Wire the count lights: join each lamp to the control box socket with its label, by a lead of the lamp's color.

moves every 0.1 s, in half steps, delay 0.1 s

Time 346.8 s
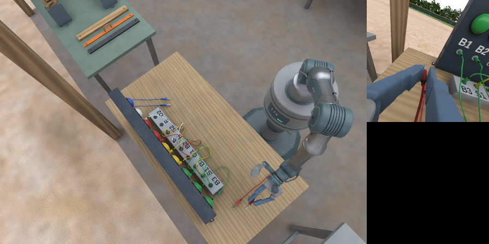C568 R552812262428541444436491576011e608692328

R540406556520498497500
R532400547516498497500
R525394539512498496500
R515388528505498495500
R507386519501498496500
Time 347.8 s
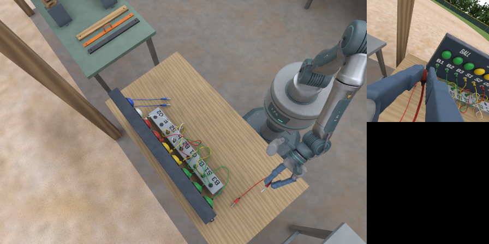C568 R559758274434551444431488571011e623659378

R477386482489492498500
R476386480488492500500
R476386480486490500500
R477386482486488502500
R479388481487488504500
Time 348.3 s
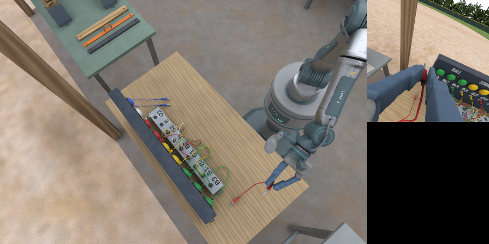C568 R553730269440546435425496566011e625657390

R481398485487488504500
R486406486488488504500
R488416490489490506500
R490422491489490506500
R493426493489492508500
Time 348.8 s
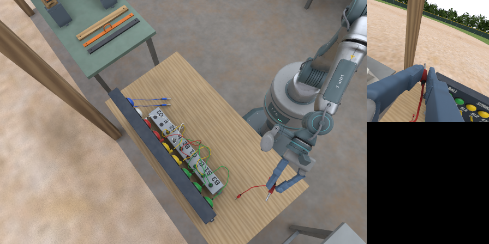C568 R548706264445536425419500558011e626656394

R493426495491492508500
R495428497491492508500
R495426497489492508500
R496424499489494508500
R498420500489496508500
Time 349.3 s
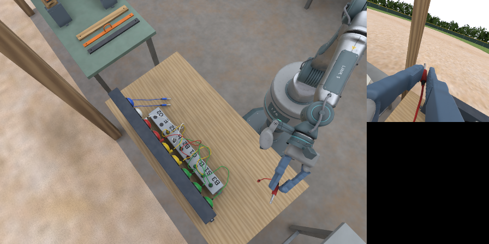C568 R547688262449526418415499552011e627656396

R500416502487496508500
R502414502487496508500
R502418502487498508500
R502432502489500508500
R500458502
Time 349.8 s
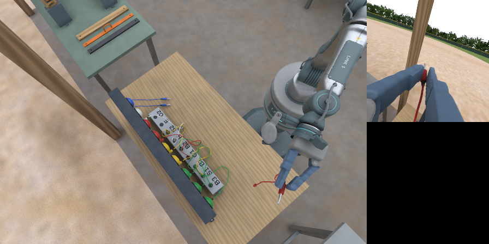C568 R546669262450514414413498550011e628656398

hold
hold
R503498504
hold
hold
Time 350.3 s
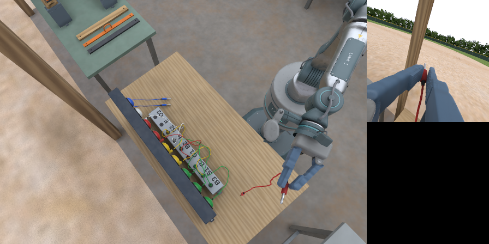C568 R546666262450512414414498550011e628656398

hold
hold
hold
hold
hold
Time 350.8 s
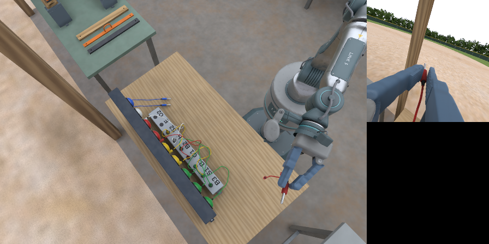C568 R546666262450512414414498550011e628656398

hold
hold
hold
hold
hold
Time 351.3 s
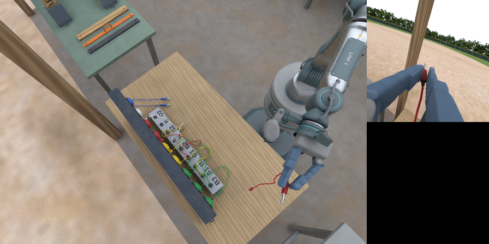C568 R546666262450512414414498550011e628656398

hold
hold
hold
hold
hold
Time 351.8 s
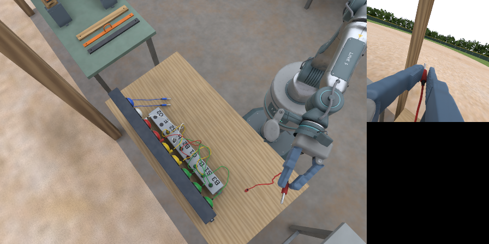C568 R546666262450512414414498550011e628656398

hold
hold
hold
hold
hold
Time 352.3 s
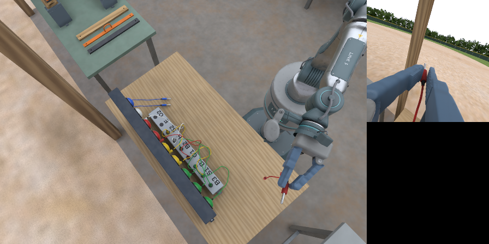C568 R546666262450512414414498550011e628656398

hold
hold
hold
hold
hold
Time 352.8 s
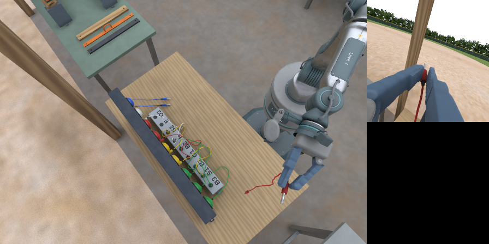C568 R546666262450512414414498550011e628656398

hold
hold
hold
hold
hold
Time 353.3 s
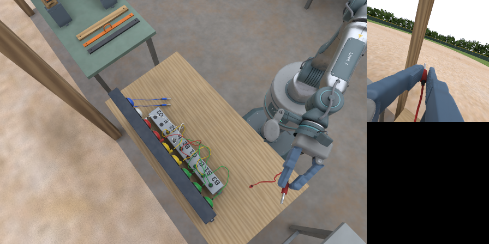C568 R546666262450512414414498550011e628656398

hold
hold
hold
hold
hold
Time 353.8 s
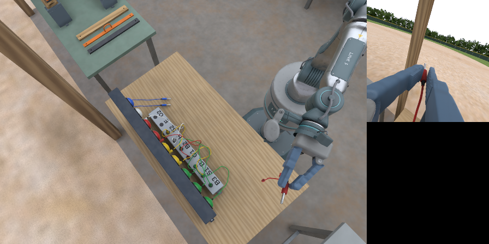C568 R546666262450512414414498550011e628656398

hold
hold
hold
hold
hold
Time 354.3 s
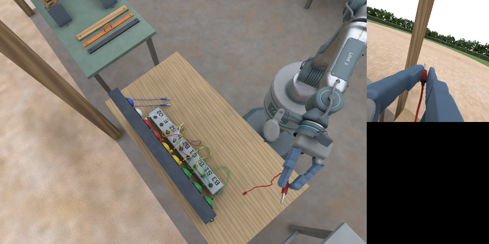C568 R546666262450512414414498550011e628656398

hold
hold
hold
hold
hold
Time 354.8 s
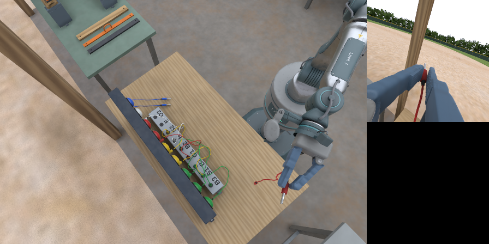C568 R546666262450512414414498550011e628656398

R503506518502500500500
R503516532
R505518542504500499500
R505522540504498499500
R499524533504500499500
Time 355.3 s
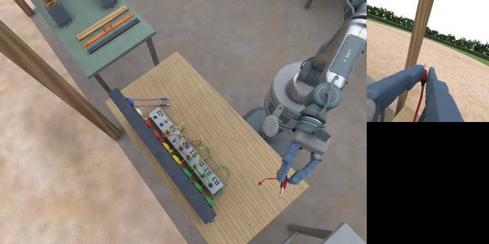C568 R547669268450514415413497550011e631656403

R493524530504500499500
R487524531504502499500
R482522539502504500500
R482522552504506499500
R484520561504506499500
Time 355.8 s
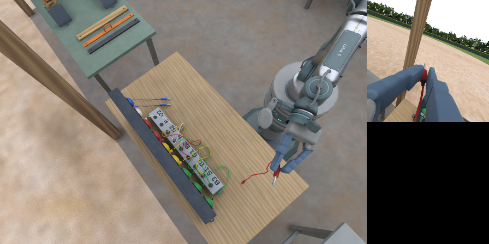C568 R544675276449517416414496551011e634656407

R489522569504506499500
R496524574502506500500
R502524577502508500500
R509522580502508500500
R511522579502508500500
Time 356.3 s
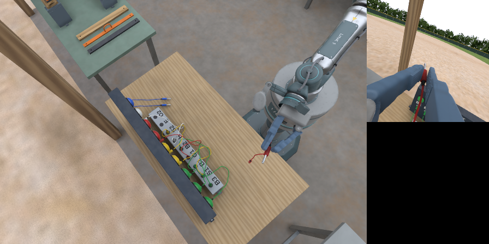C568 R542681294445519419417495556011e644658416

R510522575502508502500
R503522570502508502500
R497522567502508500500
R488522563502510500500
R479522560502512500500
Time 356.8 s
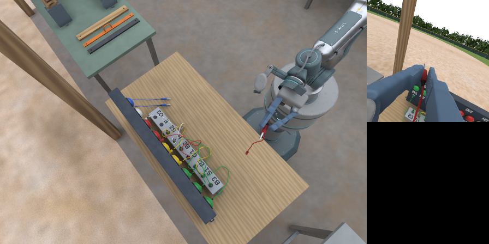C568 R543687313439520423421494561011e655661422

R473522559502512500500
R472522561502514500500
R474520563502514500500
R475520567502516500500
R477520571502516500500
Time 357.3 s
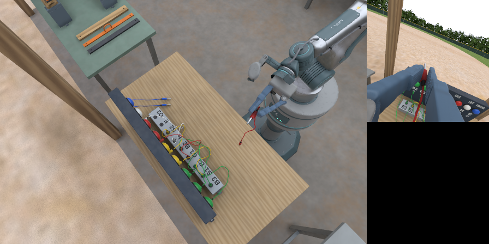C568 R536693328431521430428493569011e661662420

R479522570502516500500
R477520569500516500500
R475522567500516500500
R471526568502516498500
R466532566503518495500
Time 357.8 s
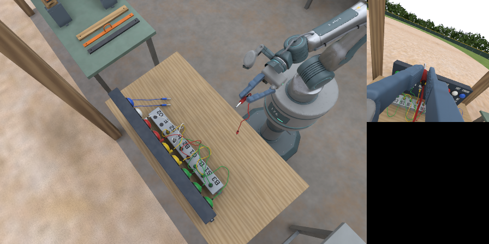C568 R529699346423521440438493578011e666663414

R464542565503516493500
R464554563503514491500
R461564561502514489500
R459570557504514489500
R456574556504512487500
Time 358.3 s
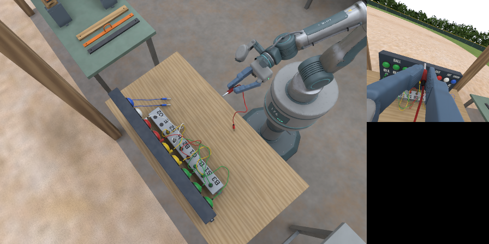C568 R520712362418528451448495585011e659660407

R456574552502512486500
R453574548500510486500
R454574542500508488500
R452574538500506488500
R453572534500506488500
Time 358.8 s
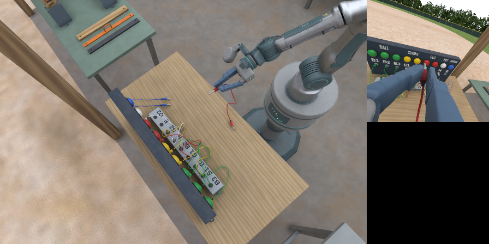C568 R507732374418538458454500589011e638656403

R452572530500504488500
R451572524498504490500
R448572519499502492500
R447572513499502494500
R447572509499500494500
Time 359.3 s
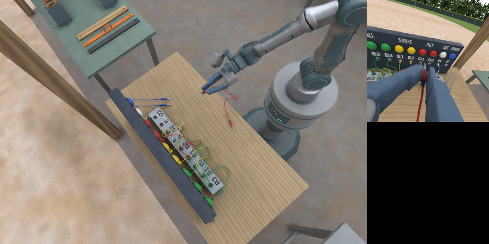C568 R494752380421546459457505590011e611658404

R448572504499498494500
R445572499
R442570495500498498500
R440570490498496500500
R437568488498496502500
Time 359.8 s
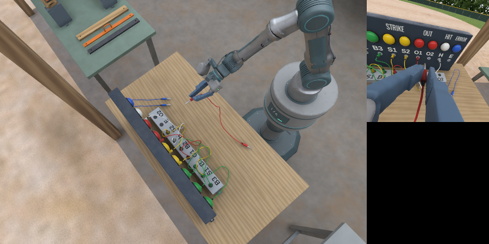C568 R478771380423548457455508589011e585667405

R435570486501496504500
R434568482501496504500
R434568478499496506500
R431568475499496508500
R424568470500494510500
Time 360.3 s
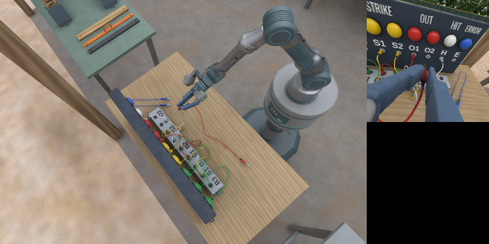C568 R460790376424546454451507587011e561684404

R423564464500494512500
R439556472
R459548482501498506500
R470536489
R467528487501498504500
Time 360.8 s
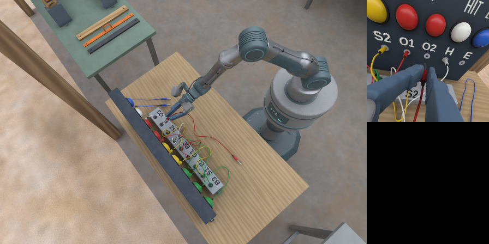C568 R444806369423541451447503585011e546701402

R451520476499498508500
R440516467500496512500
R453508471
R477498482
R495492493
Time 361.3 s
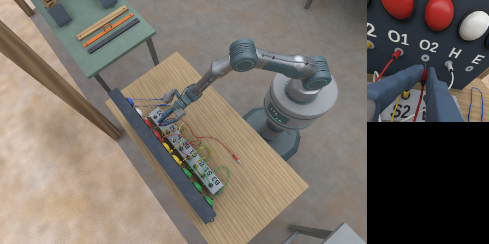C568 R432812363422536449445500584011e540712399

R500492498
R500496500
hold
hold
hold
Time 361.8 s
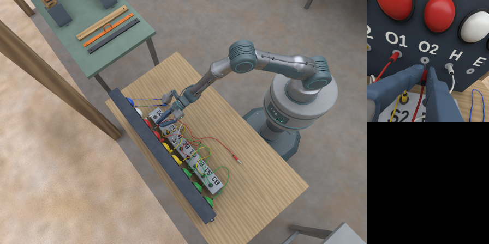C568 R431811363422536449445500584011e540712399

hold
hold
R504496497
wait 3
R499496496500498500500
R494496491
R492496489
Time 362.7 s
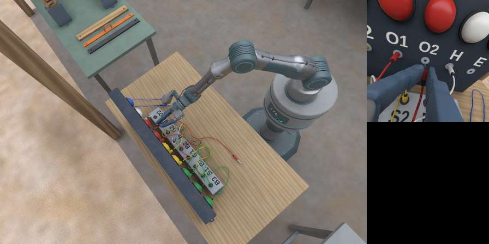C568 R430811362422536449445500583011e539713398

R492496489
R492496491
R494496491
R494496491
R494496491
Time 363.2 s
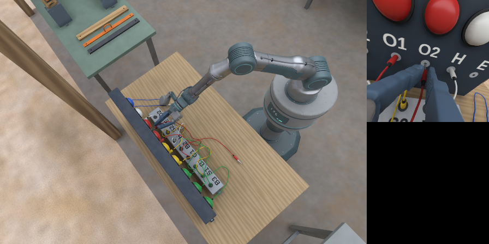C568 R428811360422536448445500583011e539714397

R497496494
hold
hold
R497496494
R490496489
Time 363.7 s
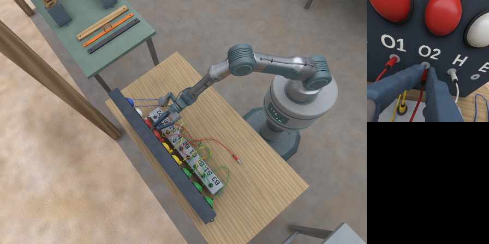C568 R426811358422536448445500583011e538715396

R488496488
R486496486498500502500
R483496485
R481496483
R483494483
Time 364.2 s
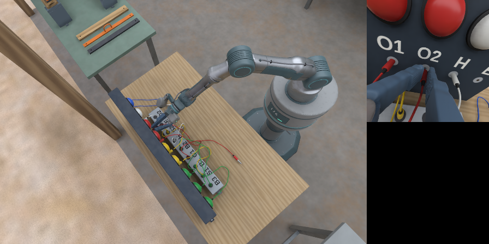C568 R424811357423536448445500583011e538717395

R483494485
R486494486
R486494486
R486494486
R488494486
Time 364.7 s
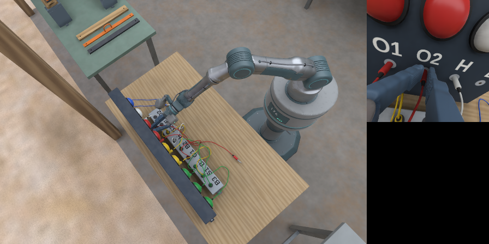C568 R422811355423537448445500583011e537718395

R486494486
hold
hold
R492494491
R499494496500500502500
R504494499
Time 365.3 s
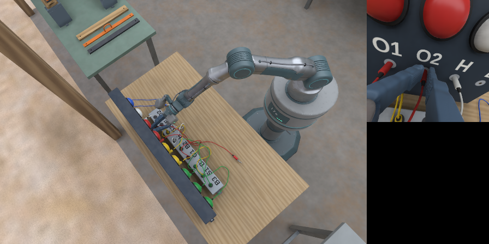C568 R422811355423537448444500583011e537718395

R506494501
hold
hold
hold
R506496501500500500512
hold
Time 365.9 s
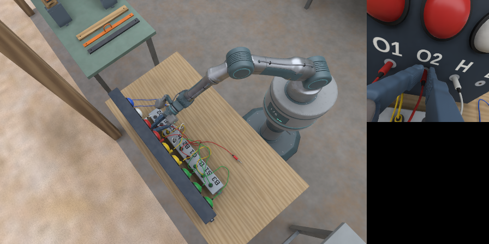C568 R422811355423537448444500583011e537718395

hold
hold
hold
hold
R509494503
R516490510
